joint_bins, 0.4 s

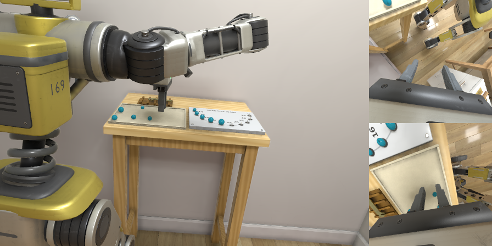R joints 110 54 -115 125 -85 77 -25, 357 -203 56, 0 -1 -100, -100 -4 0, 27. L joints 94 40 -92 92 -61 102 -69, 386 161 105, -46 -11 -88, -75 58 32, 60. Torso joints 371. Base. Camera -505 -369 358, 92 9 -38, 13 -99 9

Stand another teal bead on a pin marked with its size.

121 101 125 128 122 115 154 62 128 128 128 128 128 128 128 140 128 128 128 128
